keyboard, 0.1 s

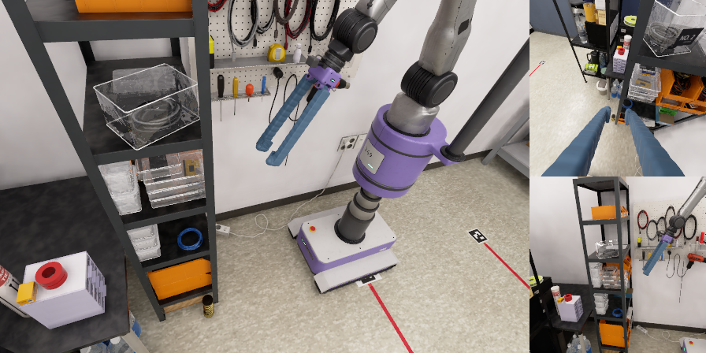R 78 611 698, -44 87 -22, -45 -1 89, 47. Camera 1119, 7 72 69, 99 -10 0

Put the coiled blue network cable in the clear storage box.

> a14 f18 w8 k1 q1 j2
